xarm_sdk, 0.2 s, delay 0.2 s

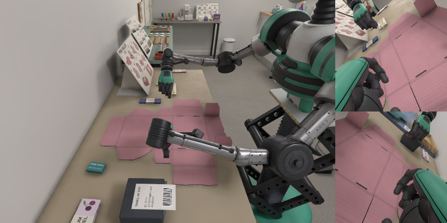R 540 -177 75, -1 19 -98, 0 98 19, 28, tips 17 17 107, 16 77 108, 6 44 74, -10 40 66, -21 40 59. L 543 184 77, -1 -18 -98, 0 98 -18, 29, tips 16 -17 107, 16 -77 108, 6 -44 74, -10 -40 66, -21 -39 59. Base. Camera 530 701 560, 2 -84 -55, -100 -2 0
right.set_servo_cartesian([540.1, -176.9, 74.7, 169.3, -0.8, -180.0])
right.set_gripper_position(249)
right.move_thumb(16.5, 17.1, 106.8)
right.move_index(16.1, 76.7, 107.8)
right.move_middle(6.3, 43.7, 73.7)
right.move_ring(-9.9, 40.3, 65.9)
right.move_little(-21.2, 39.5, 59.2)
left.set_servo_cartesian([543.3, 184.4, 76.7, -169.4, -0.8, 179.6])
left.set_gripper_position(253)
left.move_thumb(16.2, -16.7, 107.0)
left.move_index(16.1, -76.9, 107.5)
left.move_middle(6.1, -43.5, 74.1)
left.move_ring(-9.9, -39.8, 65.7)
left.move_little(-21.0, -39.3, 59.4)
base.move(0.0, 0.0, 0.0)

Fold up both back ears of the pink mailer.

right.set_servo_cartesian([553.8, -180.3, 3.4, 170.1, -0.4, -180.0])
right.set_gripper_position(250)
right.move_thumb(16.3, 16.1, 106.9)
right.move_index(16.1, 76.7, 107.9)
right.move_middle(6.3, 43.4, 73.7)
right.move_ring(-10.0, 40.4, 65.8)
right.move_little(-21.8, 39.2, 59.2)
left.set_servo_cartesian([557.4, 188.5, 4.7, -169.9, 0.1, 180.1])
left.move_thumb(16.0, -16.0, 107.3)
left.move_index(16.1, -76.8, 107.5)
left.move_middle(6.1, -43.4, 73.8)
left.move_ring(-9.7, -39.8, 65.0)
left.move_little(-21.6, -39.4, 58.9)
base.move(0.0, -0.2, 0.0)
